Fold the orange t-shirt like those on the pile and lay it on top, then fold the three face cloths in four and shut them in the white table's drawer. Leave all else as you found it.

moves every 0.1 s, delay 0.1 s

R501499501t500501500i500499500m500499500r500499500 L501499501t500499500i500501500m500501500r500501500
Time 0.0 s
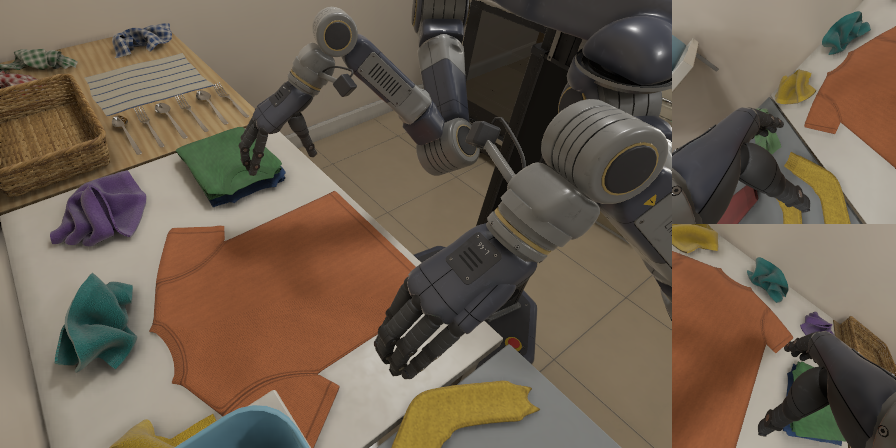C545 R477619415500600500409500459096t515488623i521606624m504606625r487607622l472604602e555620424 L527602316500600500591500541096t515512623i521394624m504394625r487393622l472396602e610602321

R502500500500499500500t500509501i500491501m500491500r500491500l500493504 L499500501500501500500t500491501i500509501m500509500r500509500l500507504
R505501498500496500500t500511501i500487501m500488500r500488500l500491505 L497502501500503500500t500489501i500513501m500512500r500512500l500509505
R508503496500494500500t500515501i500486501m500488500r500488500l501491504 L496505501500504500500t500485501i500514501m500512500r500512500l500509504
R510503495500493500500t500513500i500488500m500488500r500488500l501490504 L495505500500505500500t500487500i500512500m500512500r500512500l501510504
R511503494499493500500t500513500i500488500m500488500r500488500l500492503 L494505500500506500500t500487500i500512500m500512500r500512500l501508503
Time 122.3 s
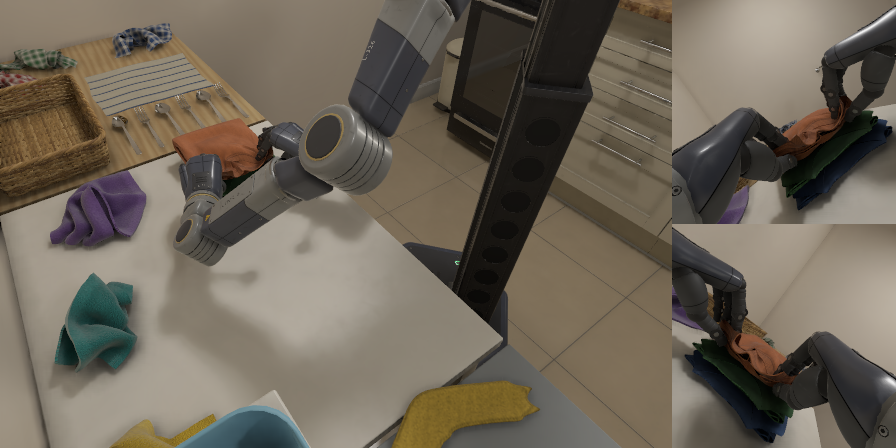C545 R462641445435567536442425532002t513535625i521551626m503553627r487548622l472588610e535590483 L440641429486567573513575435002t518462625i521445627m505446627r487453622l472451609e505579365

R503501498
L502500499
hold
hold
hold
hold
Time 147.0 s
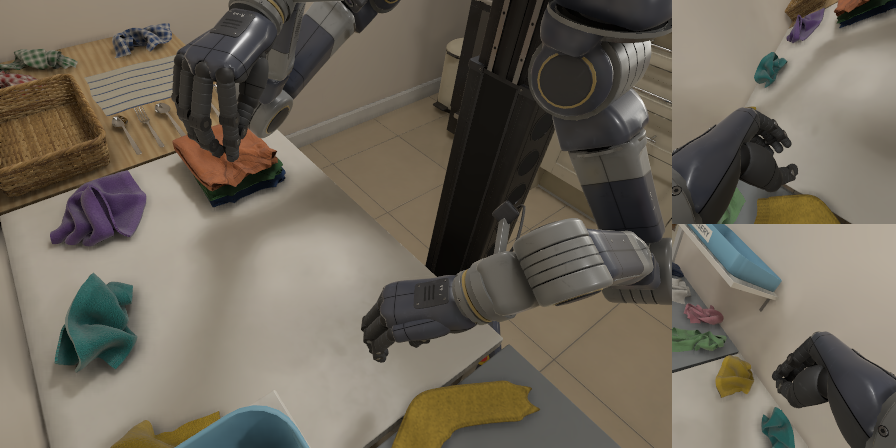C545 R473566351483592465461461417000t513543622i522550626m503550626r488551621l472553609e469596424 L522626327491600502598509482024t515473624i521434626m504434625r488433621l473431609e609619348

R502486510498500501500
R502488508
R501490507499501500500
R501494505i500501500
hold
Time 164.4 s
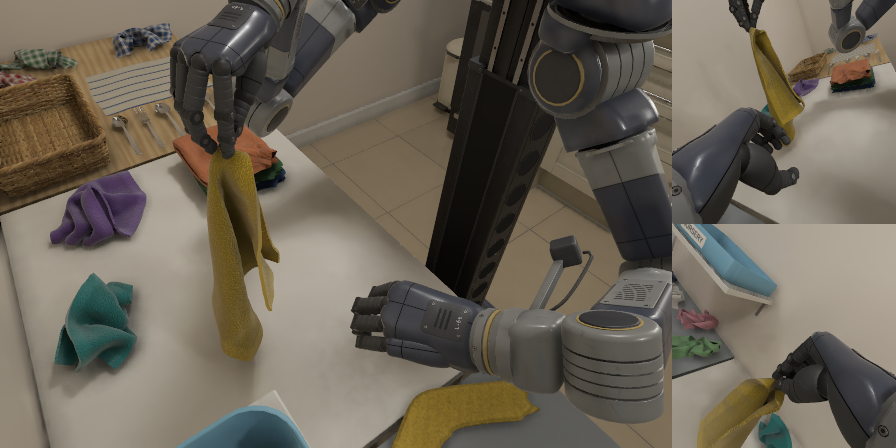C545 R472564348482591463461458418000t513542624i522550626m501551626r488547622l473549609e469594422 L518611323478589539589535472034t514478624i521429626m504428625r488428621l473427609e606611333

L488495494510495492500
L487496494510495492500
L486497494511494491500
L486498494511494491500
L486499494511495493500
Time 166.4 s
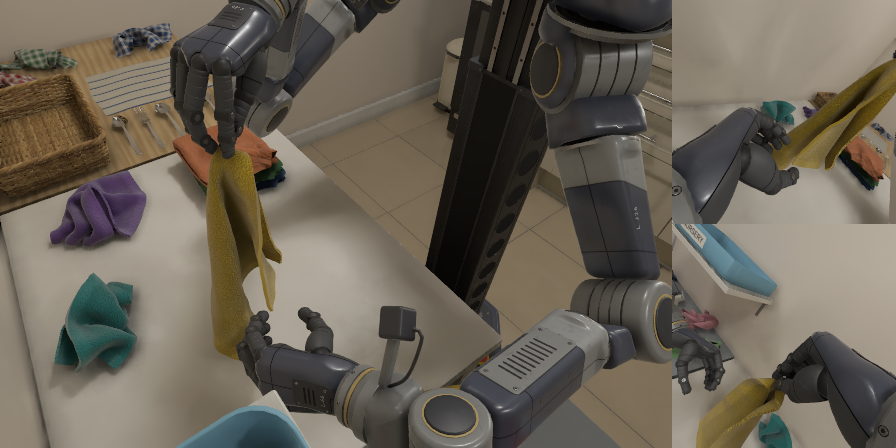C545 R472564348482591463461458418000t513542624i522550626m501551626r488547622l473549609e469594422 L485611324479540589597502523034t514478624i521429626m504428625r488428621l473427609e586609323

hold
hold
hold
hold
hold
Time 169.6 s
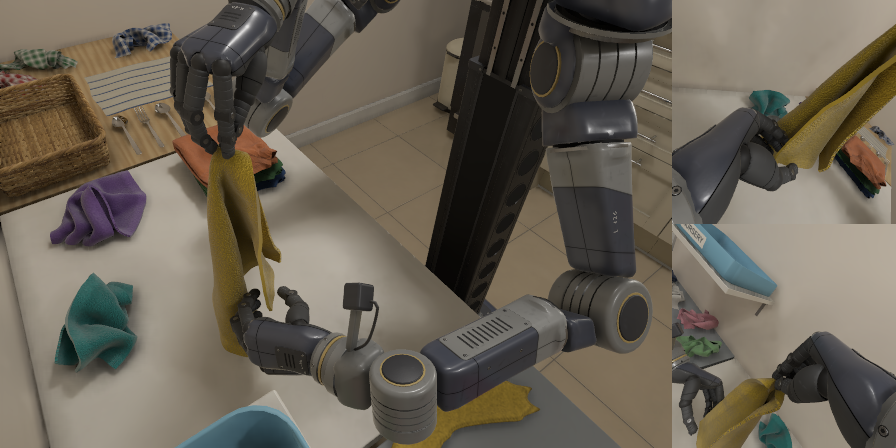C545 R472564348482591463461458418000t513542624i522550626m501551626r488547622l473549609e469594422 L479621340477537590597500524022t515471624i521436626m504433625r488433621l473432609e585616331

Lt500496500i500507499m500505500r500504500l500505500
Lt500496500i500507499m500505500r500504500l500505500
Lt500496500i500506500m500505500r500504500l500504500
Lt500495500i500505500m500505500r500504500l500505500
Lt500495500i500505500m500505500r500504500l500504500
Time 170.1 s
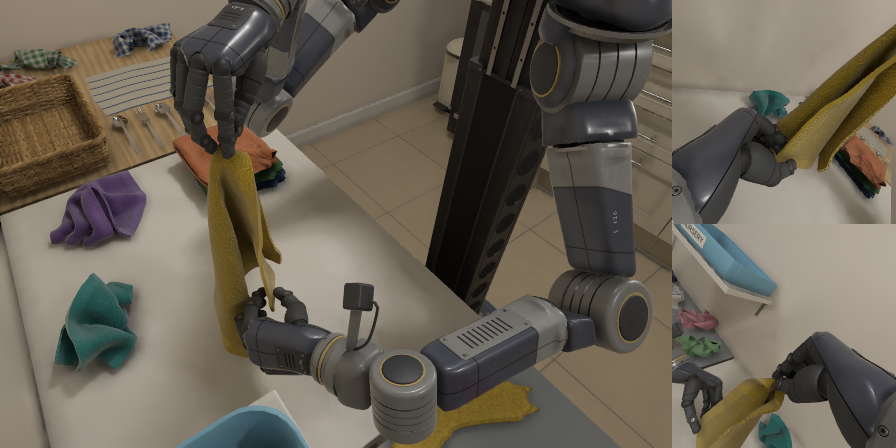C545 R472564348482591463461458418000t513542624i522550626m501551626r488547622l473549609e469594422 L479621340477537590597500524007t515466625i521446625m504441625r488439621l472440609e585616331

Lt500495500i500506499m500505500r500504500l500505500
Lt500493499m500505500r500504500l500505500
Lt500492499m500505500r500504500l500505500
Lt500496499i500503499m500506500r500505500l500505500
Lt500489497i499506498m500502499r500507500l500504500
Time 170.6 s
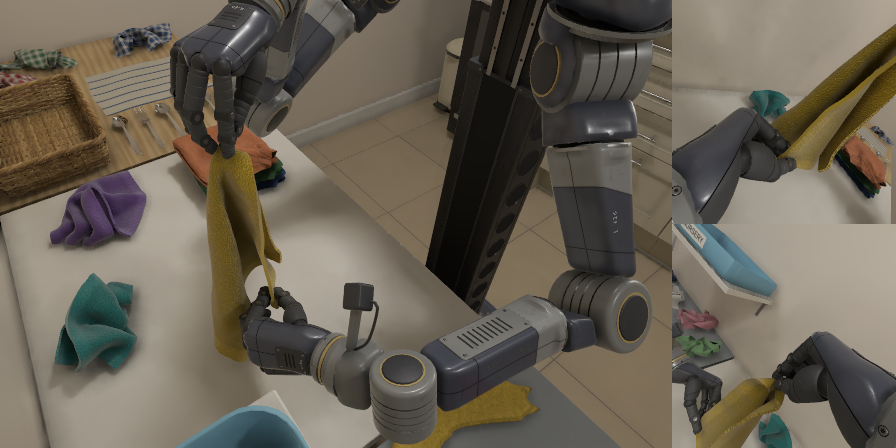C545 R472564348482591463461458418000t513542624i522550626m501551626r488547622l473549609e469594422 L479621340477537590597500524001t515464626i521449626m504448626r488445621l472447609e585616331

Lt502472489i498515494m501507496r500507500
Lt505456477i497524488m501511493
Lt507452471i498528485m501513492
hold
Li497528485
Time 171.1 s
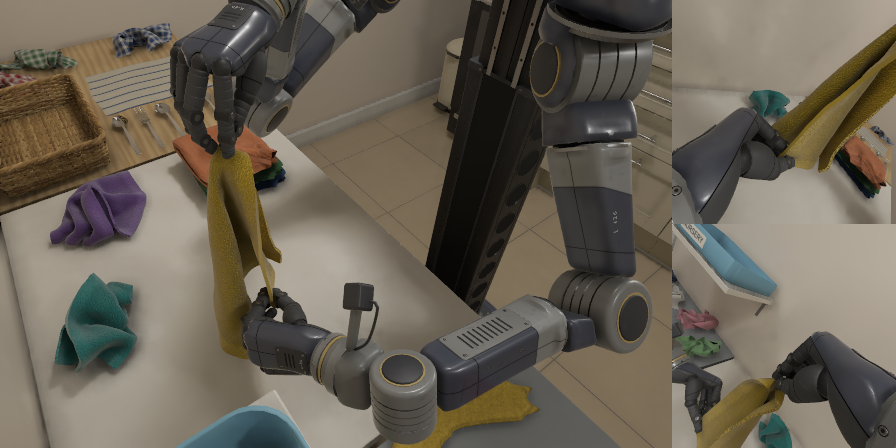C545 R472564348482591463461458418000t513542624i522550626m501551626r488547622l473549609e469594422 L479621340477537590597500524000t515460625i521449626m503450625r487453621l472451609e585616331

hold
hold
hold
hold
hold
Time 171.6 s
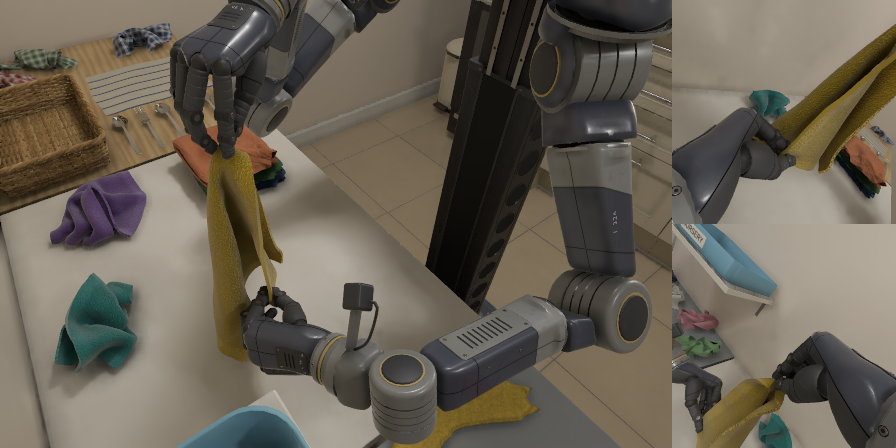C545 R472564348482591463461458418000t513542624i522550626m501551626r488547622l473549609e469594422 L479621340478537590597500524000t517460625i522449626m506448626r487453621l472451609e585616331

hold
hold
hold
hold
hold
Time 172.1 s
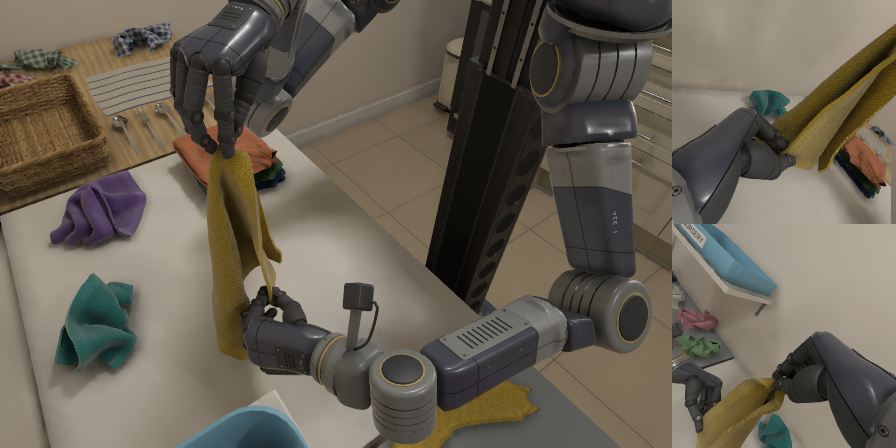C545 R472564348482591463461458418000t513542624i522550626m501551626r488547622l473549609e469594422 L479621340477537590597500524000t517460625i522449626m506448626r487453621l472451609e585616331

hold
hold
hold
hold
hold
hold
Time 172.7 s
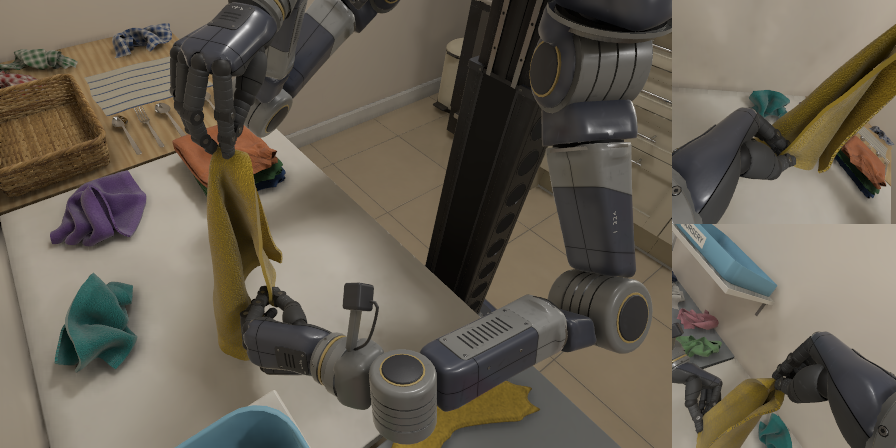C545 R472564348482591463461458418000t513542624i522550626m501551626r488547622l473549609e469594422 L479621340477537590597500524000t517460625i522449626m506448626r487453621l472451609e585616331

hold
hold
R500499503 L502498500498499500500
R499499505 L504496498496498500500
R498499506499499500500 L505494497494497500500
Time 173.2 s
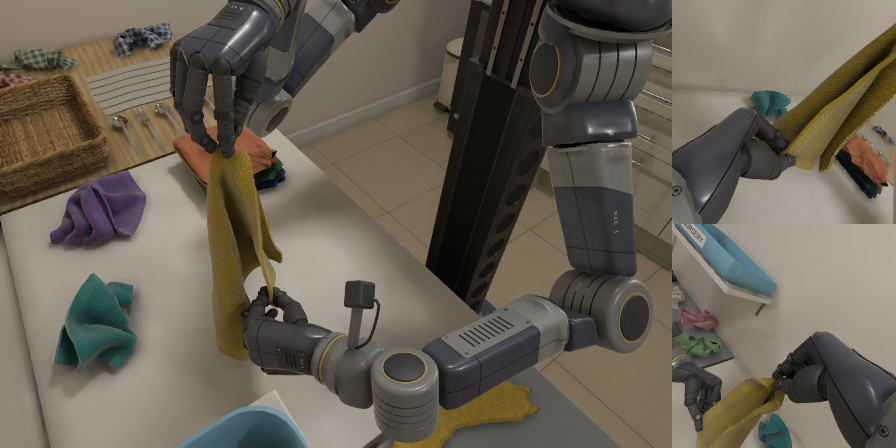C545 R472564348482591463461458418000t513542624i522550626m501551626r488547622l473549609e469594422 L479621339477539589597500525000t517460625i522449626m506448626r487453621l472451609e586616331

R498499506 L506494496493497499500
R498499507 L506493495493497499500
R498499507 L506492495493496500500
R497499507499500500500 L507492495492496499500e510495496
R497499508499499501500 L508491495491496499500e510493494
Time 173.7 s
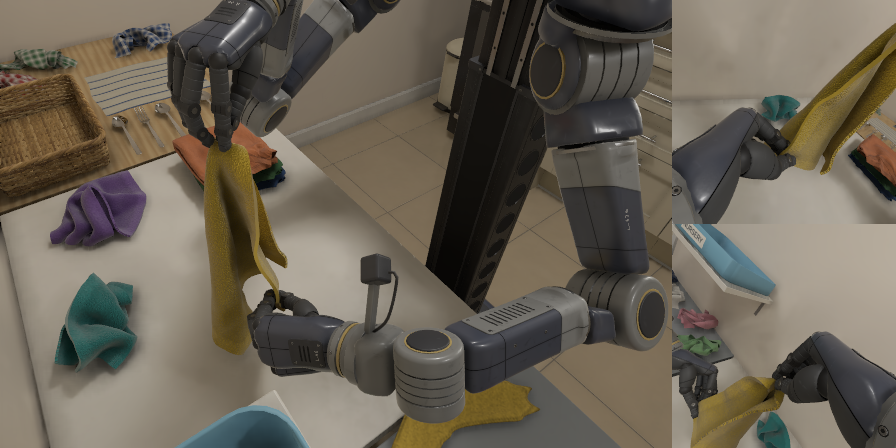C545 R471564351482591462461458418000t513542624i522550626m501551626r488547622l473549609e468595424 L482618336471550582595503532000t517460625i522449626m506448626r487453621l472451609e590615331

R498499508 L508490494490496499500
R498499508 L508489494490496499500
R497500508499499500500 L508488494490495499500
R497501508 L508487494489495500500
R498502509499499500500 L508486494488495500500
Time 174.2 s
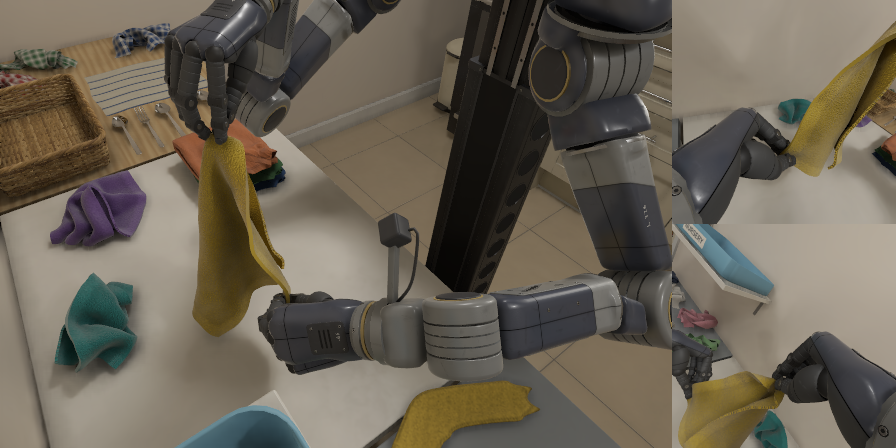C545 R469564354482590460463456418000t513542624i522550626m501551626r488547622l473549609e467597427 L486613331466565568592508539000t517460625i522449626m506448626r487453621l472451609e596612329

R498503509 L509485494488494499500
R498503509499500501500 L509484495488494499500
R498503508499499501500 L508484495488494499500
R498503508499499500500e498506510 L508484494487494499500
R498503508 L508484495487494499500
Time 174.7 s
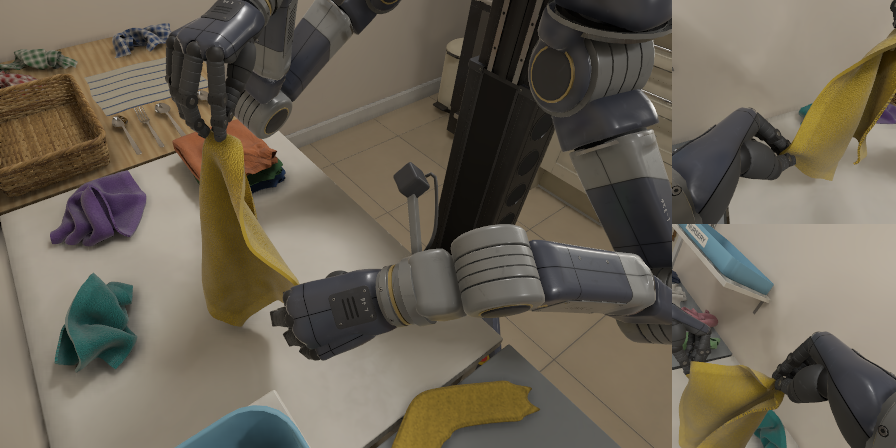C545 R468566358482589459465455418000t513542624i522550626m501551626r488547622l473549609e467601430 L490605326460579547587517546000t517459625i522448626m506448626r487453621l472451609e601608327

R499504507499499500500 L508483496487494499500e506486491
R499505506 L507482496487494499500
R499505506499499501500 L507483496488494499500
R499505506 L506483497488495499500
R500505505499499500500 L506483498488495499500
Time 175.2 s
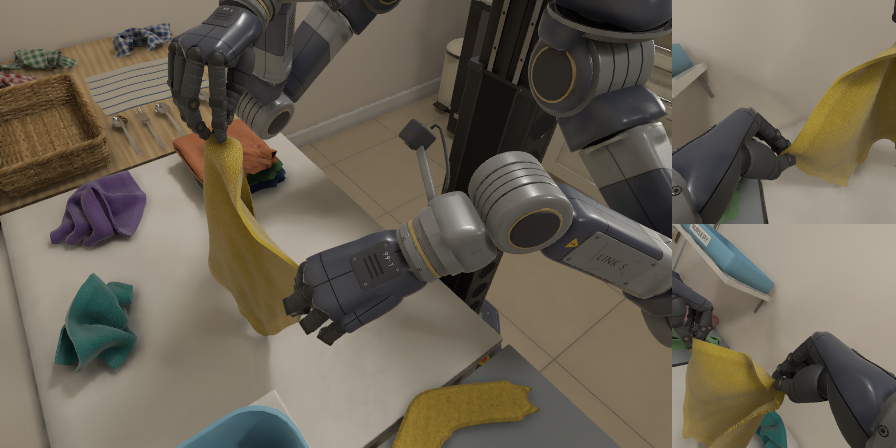C545 R467569361482588457466453418000t513542624i522550626m501551626r488547622l473549609e468604435 L494596322458588522582527550000t517459625i522448626m506448626r487453621l472451609e604601322

R500505505 L506483498488494499500
R500505505499500500500 L505484498488494499500
R501505504499499500500 L505484499488495499500
R501505503 L504485500489495499500
R501505502499500501500 L503485500490495499500e495485488
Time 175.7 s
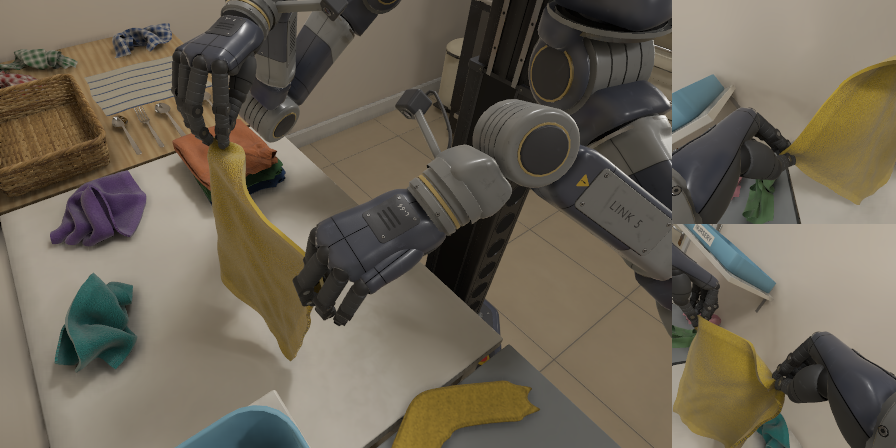C545 R467571363483588456467452418000t513542624i522550626m501551626r488547622l473549609e470608438 L497589320458591499578536551000t517459625i522448626m506448626r487453621l472451609e603595317

R501505502499500501500 L503486500490496499500e494484489
R502504502499499500500 L503487501491496499500e494486489
R502504502t508544472 L503488501492496500500
R501504502 L502489501492496500500
R501504502 L502490501493496499500
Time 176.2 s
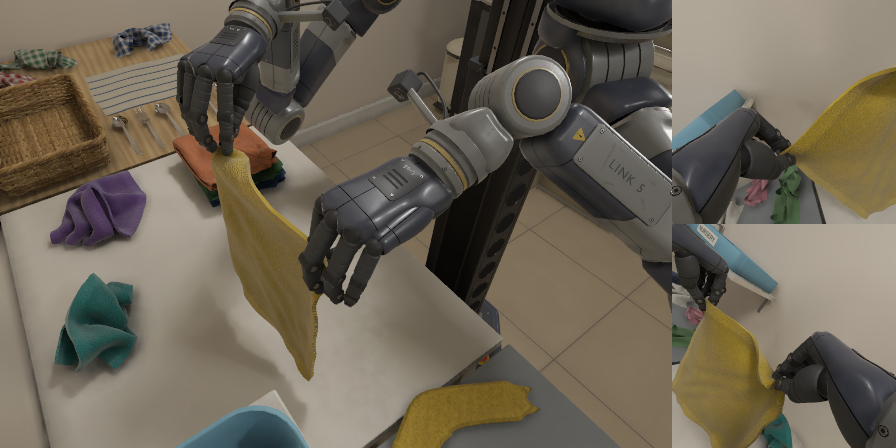C545 R468574363483587454469451419000t513542624i522550626m501551626r488547622l473549609e472611441 L498581318460589478574545550000t517459625i522448626m506448626r487453621l472451609e599587312

R502503502499499500500 L502490501493497499500
R502502501 L502491502494498500500
R501502501 L502493502495498500500
L501496502
hold
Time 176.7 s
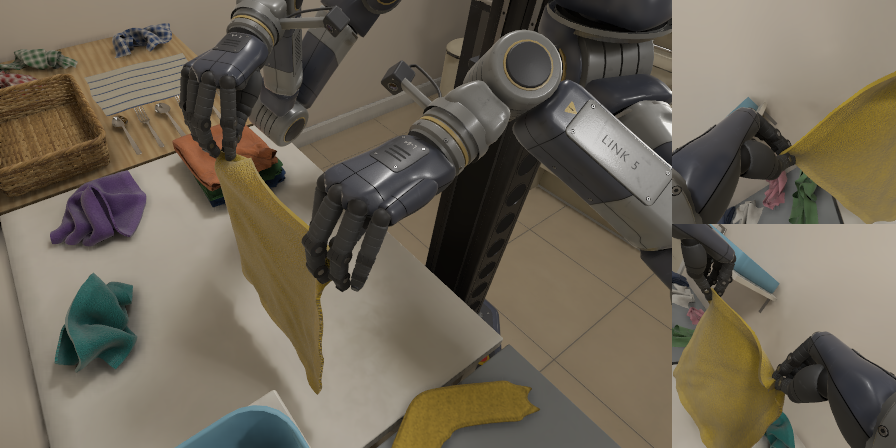C545 R468576363483587454469451419000t513542624i522550626m501551626r488547622l473549609e474613442 L499576318462586466572550549000t517459625i522448626m506448626r487453621l472451609e596582308

L500499501
hold
hold
hold
hold
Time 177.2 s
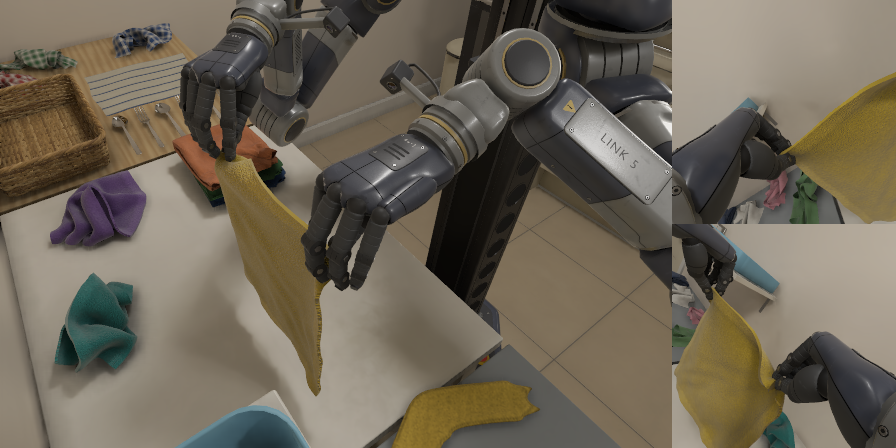C545 R468576363483587454469451419000t513542624i522550626m501551626r488547622l473549609e474613442 L499576318463586467572550549000t517459625i522448626m506448626r487453621l472451609e595581308

hold
hold
hold
hold
hold
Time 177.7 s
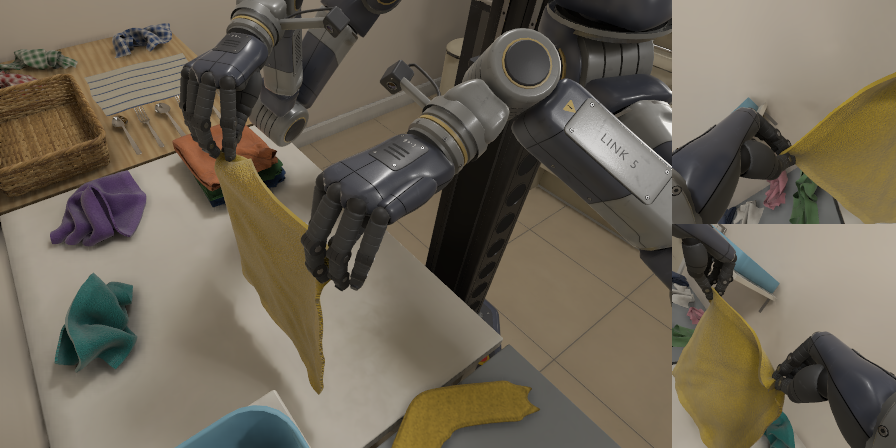C545 R468576363483587454469451419000t513542624i522550626m501551626r488547622l473549609e474613442 L499576318463586467572550549000t517459625i522448626m506448626r487453621l472451609e595581308

hold
hold
hold
hold
B495500500
B484501500
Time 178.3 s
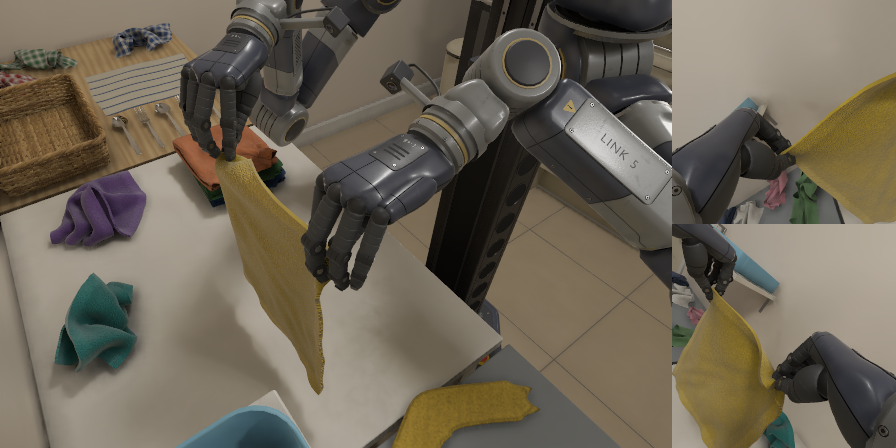C545 R468576363483587454469451419000t513542624i522550626m501551626r488547622l473549609e474613442 L499576318463586467572550549000t517459625i522448626m506448626r487453621l472451609e595581308

B471502501
B459503501
R506497504 B449504501
B442505501
B439505502
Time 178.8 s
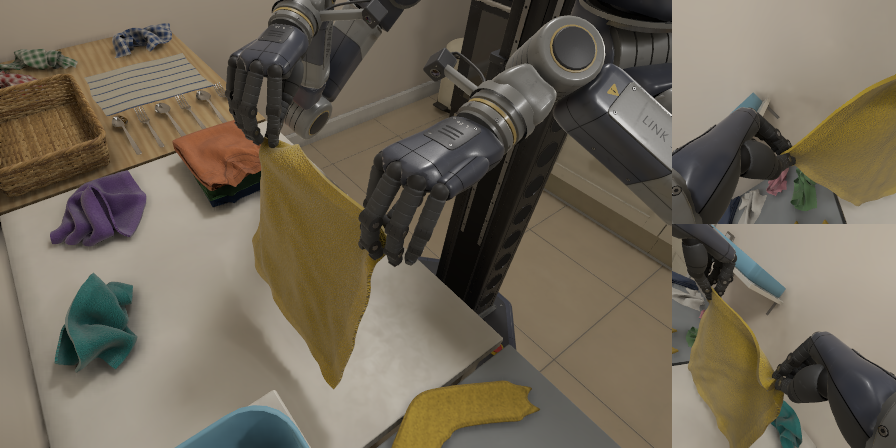C545 R484576371483587454470451419000t513542624i522550626m501551626r488547622l473549609e489613450 L515576326463586466572550549000t517459625i522448626m506448626r487453621l472451609e611581317

B439504502
B441504501
B447504501
B455504501
B465503501
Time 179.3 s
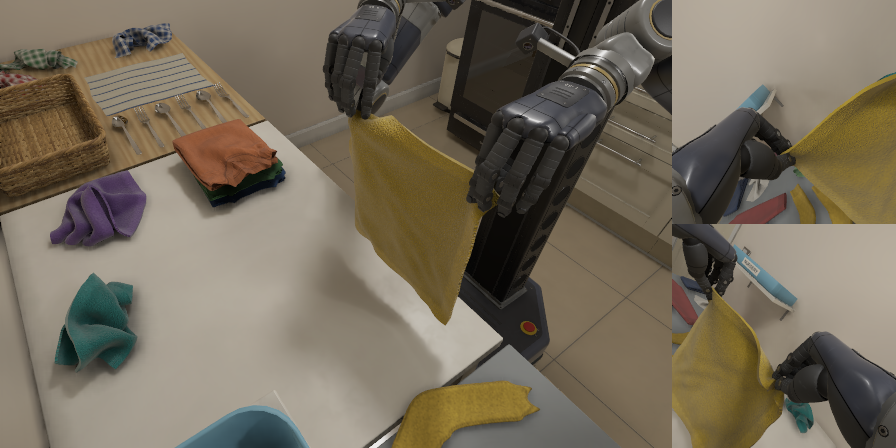C545 R513576387483587453470450418000t513542624i522550626m501551626r488547622l473549609e518613466 L544576342463586466571550549000t517459625i522448626m506448626r487453621l472451609e640581333

B476502501
B489500500
R497501500500500500500
hold
hold
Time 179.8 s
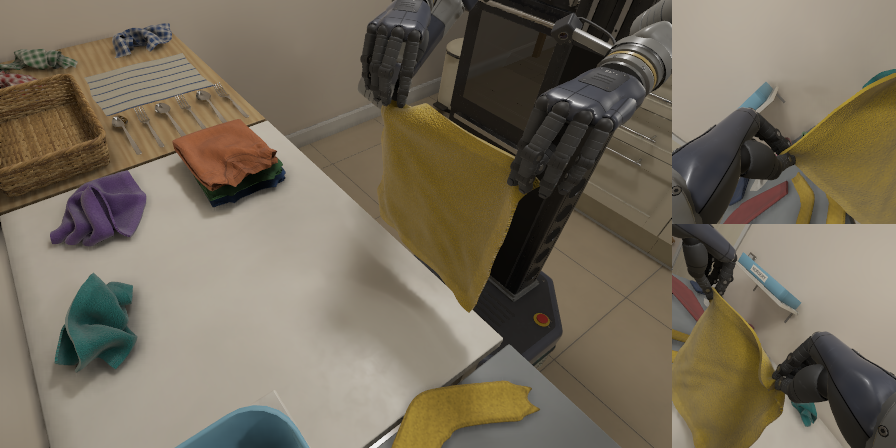C545 R523576393483587453470450418000t513542624i522550626m501551626r488547622l473549609e528614472 L554576348463586466571550549000t517459625i522448626m506448626r487453621l472451609e650581339

hold
hold
hold
hold
hold
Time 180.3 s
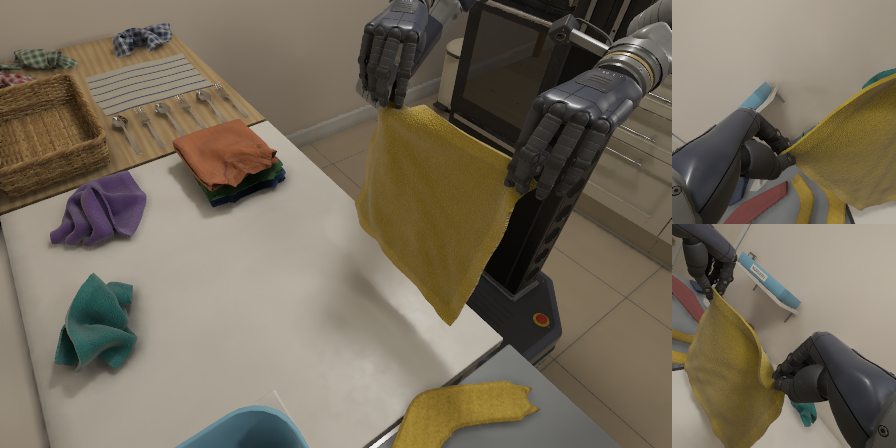C545 R523576392483587453470450418000t513542624i522550626m501551626r488547622l473549609e527613472 L554576348463586466571550549000t517459625i522448626m506448626r487453621l472451609e650581339

hold
R501499502
hold
hold
hold
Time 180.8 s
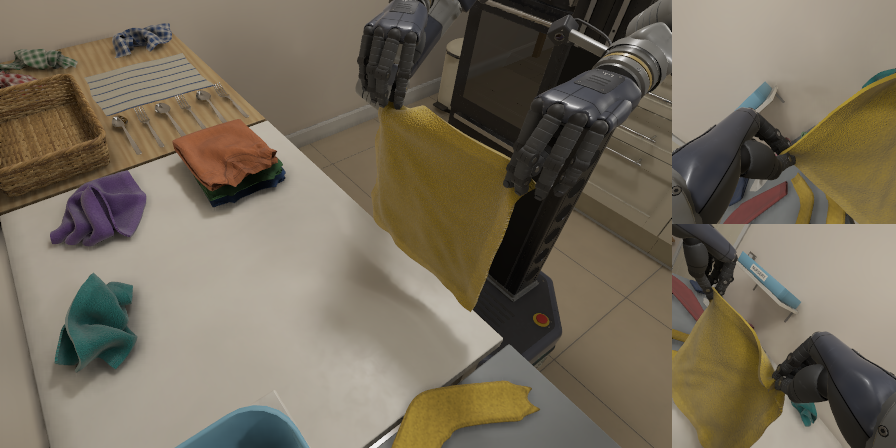C545 R522576392483587454470451418000t513542624i522550626m501551626r488547622l473549609e527613472 L554576347463586466571550549000t517459625i522448626m506448626r487453621l472451609e650581339

hold
hold
hold
hold
hold
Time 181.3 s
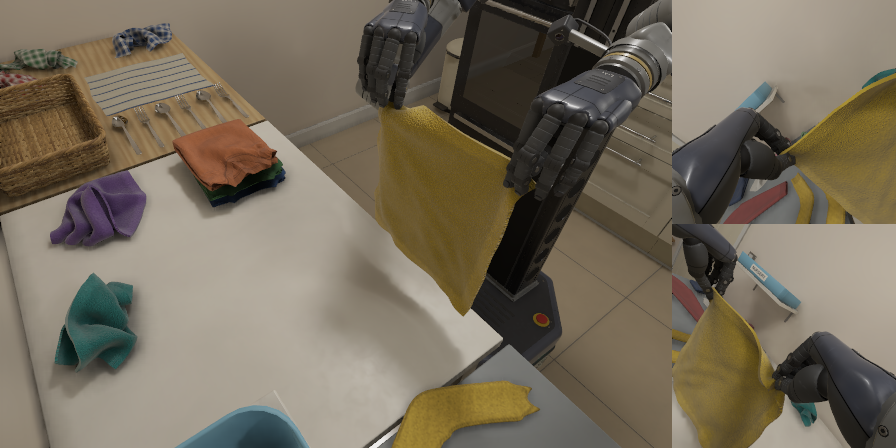C545 R522576392483587454470451418000t513542624i522550626m501551626r488547622l473549609e527613472 L554576347463586466571550549000t517459625i522448626m506448626r487453621l472451609e650581339

hold
hold
R500505502 L500504502
R499510502 L500510503
R499513502501501500500 L499513502500500499500
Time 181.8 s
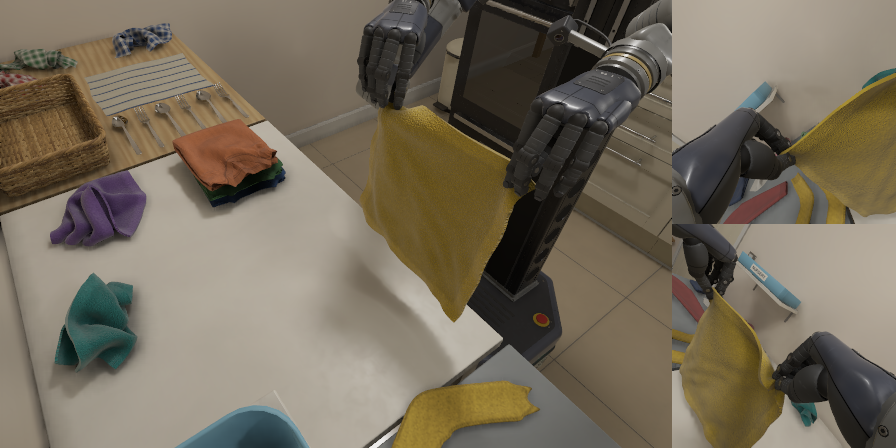C545 R522577392483587454470451418000t513542624i522550626m501551626r488547622l473549609e528614472 L553577347463586466571550549000t517459625i522448626m506448626r487453621l472451609e650582339

R498514502 L497514501501500499500
R497516502 L496516501501500499500
R496517501501500499500 L495517500501501499500
R495517499502500499500 L494517499501501498500e501506503
R493517498502501499500 L493517497501500497500e498503501
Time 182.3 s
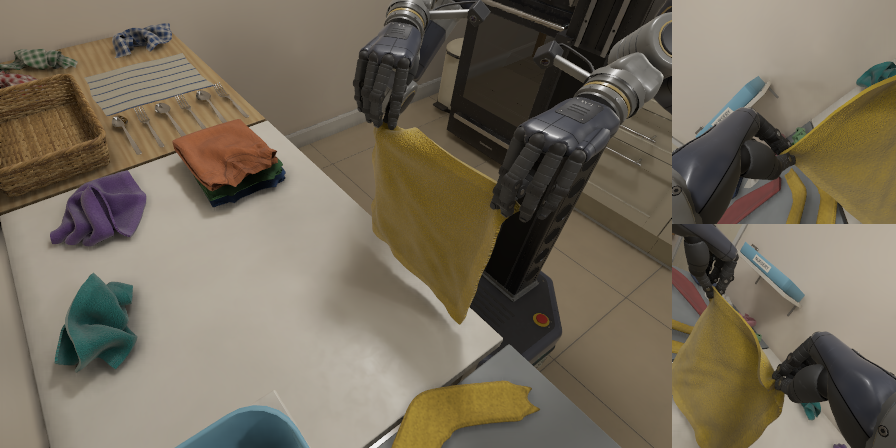C545 R521586393483588455469452418000t513542624i522550626m501551626r488547622l473549609e534620477 L552586347464588468572548550000t517459625i522448626m506448626r487453621l472451609e651588342

R490517495503501499500 L490516495501500497500e494504500
R487517492504500499500 L487516493502500497500e492503499
R484516489504500499500 L483516490502500497500e489501497
R481516487504500498500 L481516487503500496500
R481516487504500498500 L481516487503500496500
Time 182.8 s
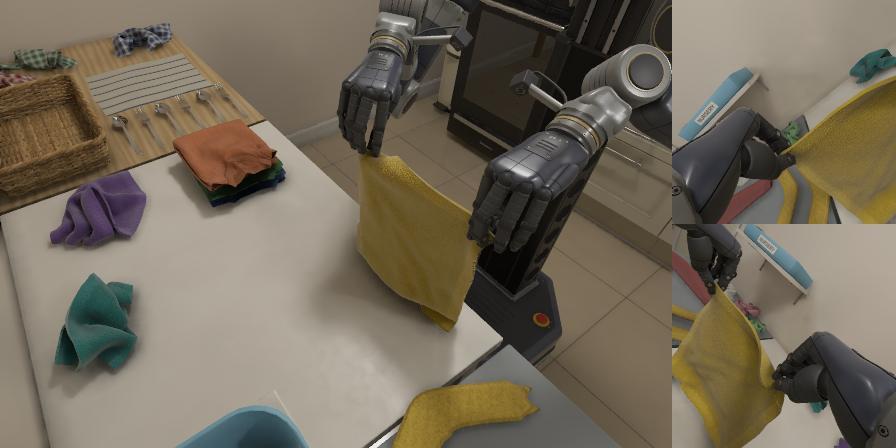C545 R514596389485591462468459415000t513542624i522550626m501551626r488547622l473549609e535621479 L545596344470591471575542551000t517459624i522448626m506448626r487453621l472451609e648589341

R481517487504500498500 L481517487503500496500
R481517487505500499500 L481518488503500496500
R481518488505500498500 L481518488503500496500
R481518488505500498500 L480518488503500495500e482494495
R481519487506500498500 L480518487503500495500
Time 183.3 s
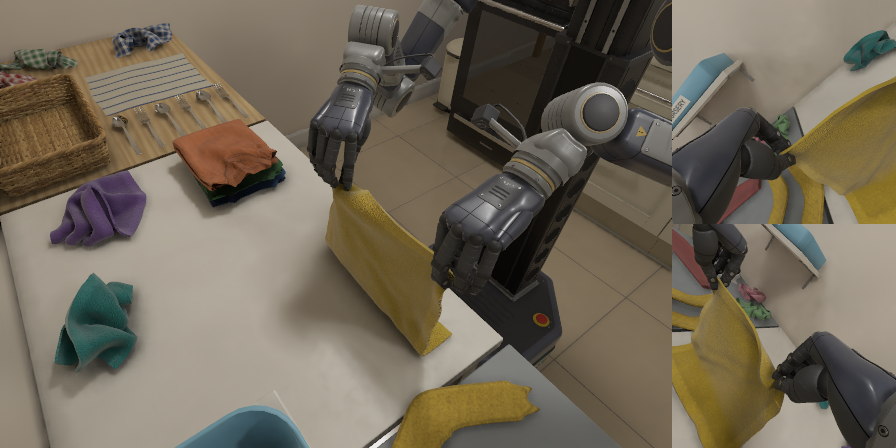C545 R503606381489595470467468411000t513542624i522550626m501551626r488547622l473549609e531618476 L534606336478595477579532553000t517459624i522448626m506448626r487453621l472451609e639590340

R481518487506500498500 L481517487503500495500
R481518488505501498500 L481518488504500495500
R482518488505501498500 L481518488503500496500
R482518488505500499500 L482518489503499496500
R483517488505500499500 L482517489503499495500
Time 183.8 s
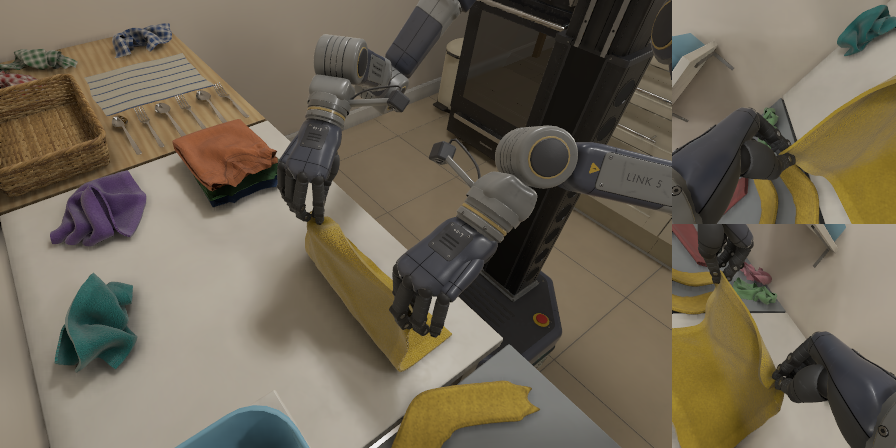C545 R493617374493598481465480408000t513543624i522550626m501551626r488547622l473549609e526612470 L524617329487598483581520555000t517459624i522448626m506448626r487453621l472451609e628588338

R483517489505500498500 L483516489503500495500e478493499
R484516489505500498500 L484516490503500496500
R485516490505500499500 L485515490503500496500
R486515491504500499500 L485515491503500496500
R487514492504500499500 L487514491502500496500
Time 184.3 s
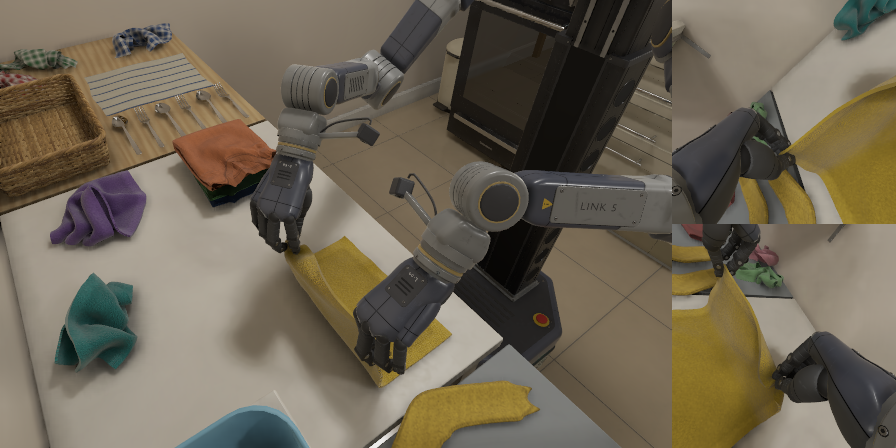C545 R483627367497600492465491407000t513543624i522550626m501551626r488547622l473549609e523605463 L514627322497599489582509556000t517459624i522448626m506448626r487453621l472451609e617585339

R488513492505501498500 L488513493502500496500
R489512493505501498500 L489512493503500496500
R491511493504500499500 L490511494503500496500
R492510494505500499500 L491510495503500496500
R493509495505500499500 L492508496502500496500
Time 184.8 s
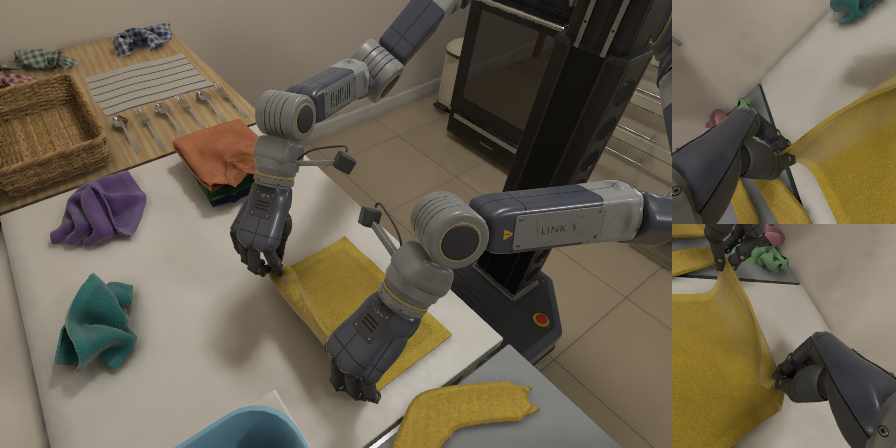C545 R477635363501600501464501407000t513543624i522550626m501551626r488547622l473549609e521596455 L508635318505600495583499556000t517458624i522448626m506448626r487453621l472451609e606584341

R494507497503500499500 L494507497502500497500
L498504499
R500500501501500500500
hold
L501499501
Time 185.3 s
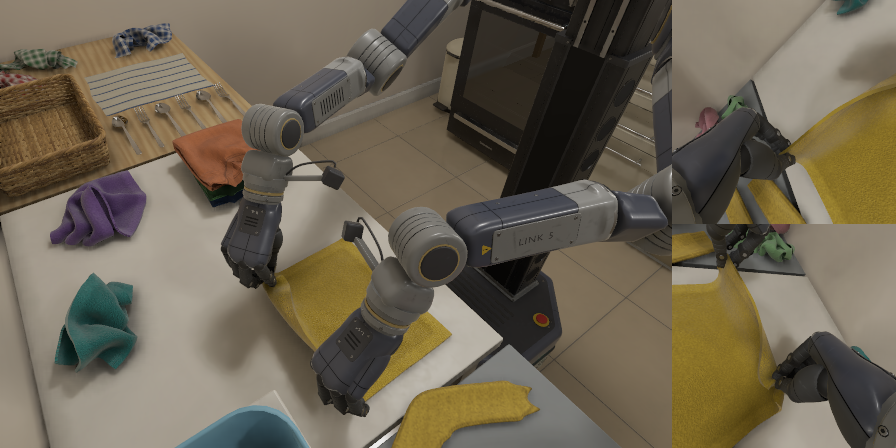C545 R474638361503600507465507407000t513543624i522550626m501551626r488547622l473549609e521589449 L505638316509600498583493556000t517458624i522448626m506448626r487453621l472451609e600583343

hold
hold
R501499502
hold
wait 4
R501497503498500501500 L502495503499500501500
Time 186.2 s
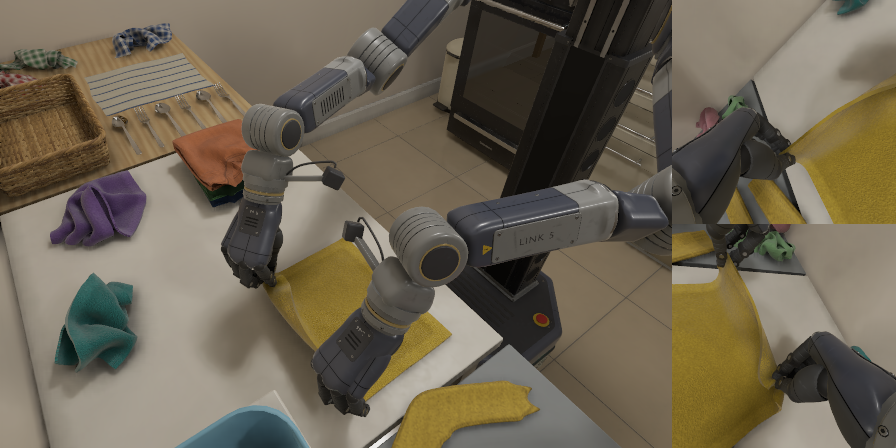C545 R474638361502600507465507407000t513543624i522550626m501551626r488547622l473549609e521589449 L505638316509600498583493556000t517458624i522448626m506448626r487453621l472451609e600583343

R502494504496500501500 L504490505498500503500e508498496
R503492506494500502500 L507487508497500505500e514499494
R504491507493500503500 L508486509496500506500
R505492508493500503500 L509487510495500506500
R506492508492500503500 L510488511495500506500
